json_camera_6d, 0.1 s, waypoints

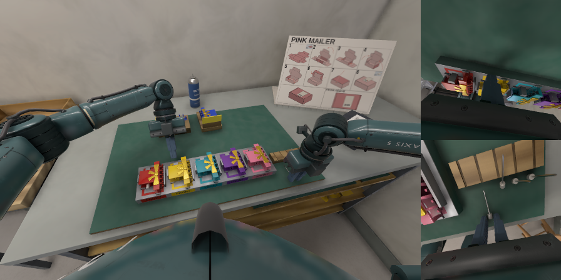R 274 121 512, 0 69 72, 98 -15 14, 14. L -126 49 537, 13 96 27, 97 -17 15, 0. Base. Head 0 46. Camera 1310, 0 -70 -72
{"right": {"position": [0.274, 0.121, 0.512], "rotation": [-0.203, -0.706, 0.679, 0.979, -0.146, 0.141], "gripper": 0.014}, "left": {"position": [-0.126, 0.049, 0.537], "rotation": [-0.193, -0.239, 0.952, 0.973, -0.172, 0.155], "gripper": 0.000}, "base": [0.000, 0.000, 0.000], "head": [-0.001, 0.800]}

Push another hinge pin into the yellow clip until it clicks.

{"right": {"position": [0.274, 0.123, 0.514], "rotation": [-0.203, -0.705, 0.679, 0.979, -0.147, 0.141], "gripper": 0.014}, "left": {"position": [-0.127, 0.049, 0.537], "rotation": [-0.194, -0.239, 0.952, 0.973, -0.172, 0.155], "gripper": 0.000}, "base": [0.000, 0.000, 0.000], "head": [0.017, 0.802]}
